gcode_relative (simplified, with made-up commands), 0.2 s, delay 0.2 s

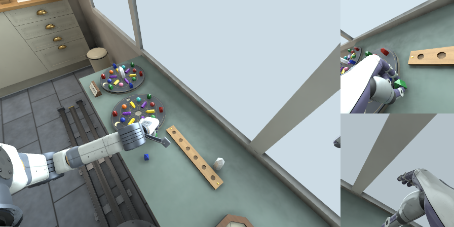R 641 -63 395, 0 0 -100, 100 0 0, 96, tips 15 -12 123, 21 106 124, 4 106 125, -13 107 122, -28 104 102. L 416 328 33, 5 5 -100, -78 -62 -7, 4, tips 15 -35 124, 16 -63 125, 6 -44 71, -10 -40 63, -22 -39 57. Camera 276 11 632, 35 49 -79, 81 -59 -1

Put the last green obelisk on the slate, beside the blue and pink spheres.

T2 G91 G1 X-15.0 Y17.0 Z11.4 A0.2 B0.0 C-15.5 S0.5
T2 M100 (middle) 0.1 -0.1 -2.3
T2 M100 (ring) 0.1 -1.0 -1.2
T2 M100 (little) -0.7 0.2 -1.5
